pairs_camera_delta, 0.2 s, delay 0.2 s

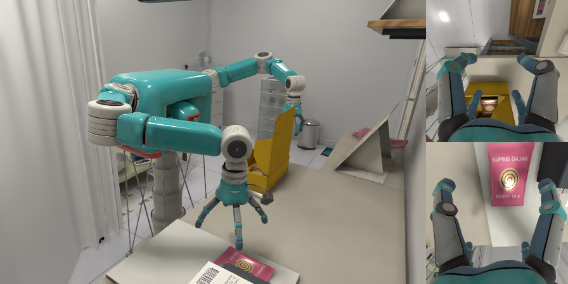R 47 202 675, -2 94 35, -99 3 -13, 126, tips 0 -83 117, 83 0 117, 0 83 117, -83 0 117. L 360 -55 1264, 0 94 34, 98 -7 19, 89, tips 0 51 123, 51 0 123, 0 -51 123, -51 0 123. Base. Camera 1327, 2 -94 -34

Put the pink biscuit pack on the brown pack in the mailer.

R: position x=+1 y=+2 z=-2 rotation rx=-0.3 ry=-1.7 rz=-0.8 thumb thumb_x=+0 thumb_y=+0 thumb_z=+0 index index_x=+0 index_y=+0 index_z=+0 middle middle_x=+0 middle_y=+1 middle_z=-1 ring ring_x=+0 ring_y=+0 ring_z=+0 | L: position x=+0 y=+0 z=+0 grip=+1 index index_x=+0 index_y=+0 index_z=+0 middle middle_x=+0 middle_y=+0 middle_z=+0 ring ring_x=+0 ring_y=+0 ring_z=+0 | base forward=+0 left=+0 turn_left=+0.0
